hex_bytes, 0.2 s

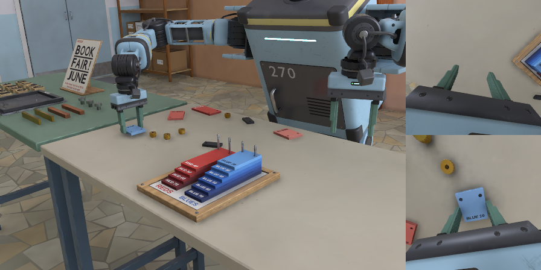R -256 413 1275, 0 100 2, -76 1 -65, 55. L 316 298 841, -1 100 0, -92 -1 39, 66. Base. Camera 434, -2 33 94, 100 5 0

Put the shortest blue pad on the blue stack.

8B68066B67FE7FF77BA32800800800800800800668800800800
